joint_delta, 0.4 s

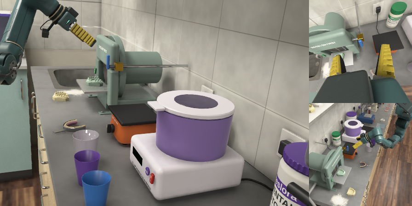R joints 22 3 75 55 -45 -101 42, 345 -358 315, 5 -76 -64, -100 -7 0, 92. Torso joints 340. Base. Camera -839 -135 493, 87 -37 -32, -36 -93 8

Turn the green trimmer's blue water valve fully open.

done
